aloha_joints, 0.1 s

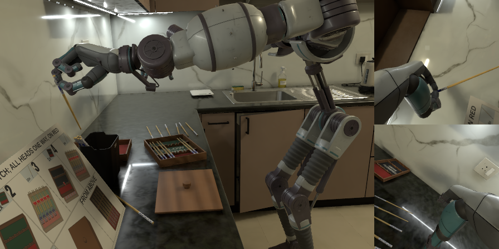R joints 74 65 -40 121 -124 82 -135, 678 -332 1065, 0 0 -100, 100 0 0, 119, tips 21 -14 152, 30 130 154, 6 130 154. L joints 130 61 -121 70 -107 -13 170, 995 567 1181, 84 21 -49, -51 62 -59, 0, tips 24 -48 133, 27 -68 136, 9 -55 81. Torso joints 470. Base. Camera 814 1361 1284, -16 -95 -28, -98 18 -4
[2.269, 1.064, -2.109, 1.221, -1.870, -0.221, 2.969, 0.00, 0.024, -0.048, 0.133, 0.027, -0.068, 0.136, 0.009, -0.055, 0.081, 1.289, 1.142, -0.697, 2.110, -2.164, 1.436, -2.364, 1.00, 0.021, -0.014, 0.152, 0.030, 0.130, 0.154, 0.006, 0.130, 0.154, 0.470, 0.000, 0.000, 0.000]

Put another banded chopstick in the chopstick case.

[2.220, 1.153, -1.997, 1.366, -1.721, -0.219, 2.887, 0.00, 0.024, -0.051, 0.131, 0.028, -0.065, 0.134, 0.009, -0.055, 0.081, 1.289, 1.140, -0.698, 2.107, -2.164, 1.435, -2.365, 1.00, 0.021, -0.014, 0.152, 0.030, 0.130, 0.154, 0.006, 0.130, 0.155, 0.470, 0.000, 0.000, 0.000]
